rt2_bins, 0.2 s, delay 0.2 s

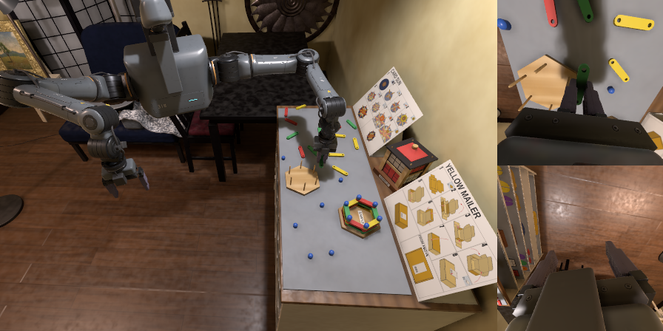R 463 -223 278, 0 0 -100, 0 -100 0, 94. L 406 562 103, 1 0 -100, 42 91 1, 17. Base. Camera 1121 44 1011, -65 16 -75, 28 96 -4

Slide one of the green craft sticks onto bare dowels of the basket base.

0 128 128 128 128 128 128 0 129 91 129 128 127 138 255 128 128 128
